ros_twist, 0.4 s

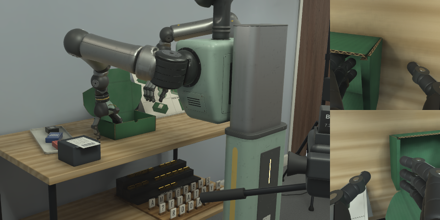R 574 -170 904, 1 18 -98, 0 98 18, 48, tips 0 -33 145, 23 32 147, 0 32 147, -23 32 147. L 569 123 790, 0 -14 -99, 1 99 -14, 86, tips 0 47 145, 23 -57 147, 0 -56 147, -23 -57 147. Base. Camera -892 1175 1302, 70 -68 -22, -69 -72 1

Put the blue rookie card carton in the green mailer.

right_twist: {linear: {x: 0.000, y: 0.000, z: 0.000}, angular: {x: 0.00, y: 0.00, z: 0.00}}
right_gripper: {position: 0.048}
right_thumb: {thumb_x: 0.000, thumb_y: 0.000, thumb_z: 0.000}
right_index: {index_x: 0.000, index_y: 0.000, index_z: 0.000}
right_middle: {middle_x: 0.000, middle_y: 0.000, middle_z: 0.000}
right_ring: {ring_x: 0.000, ring_y: 0.000, ring_z: 0.000}
left_twist: {linear: {x: 0.005, y: 0.010, z: 0.129}, angular: {x: 0.00, y: 0.00, z: -0.02}}
left_gripper: {position: 0.082}
left_thumb: {thumb_x: 0.000, thumb_y: 0.000, thumb_z: 0.000}
left_index: {index_x: 0.000, index_y: 0.010, index_z: 0.000}
left_middle: {middle_x: 0.000, middle_y: 0.010, middle_z: 0.000}
left_ring: {ring_x: 0.000, ring_y: 0.010, ring_z: 0.000}
cmd_vel: {linear: {x: 0.000, y: 0.000}, angular: {z: 0.000}}
